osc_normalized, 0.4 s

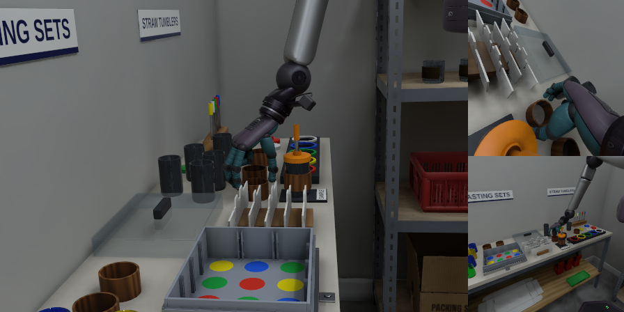R 582 -63 41, 0 0 -100, 97 26 0, 68, tips 15 4 125, 23 87 125, 6 88 125, -10 40 66, -21 39 60. Base. Camera 796 1037 385, -15 -96 -25, -98 17 -5

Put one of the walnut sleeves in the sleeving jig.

[0.000, 0.000, -0.043, 0.000, 0.000, 0.000, -0.17, 0.000, 0.028, 0.000, 0.000, -0.039, 0.000, 0.000, -0.038, 0.000, 0.000, 0.000, 0.000, 0.000, 0.000, 0.000, 0.000, 0.000, 0.000]
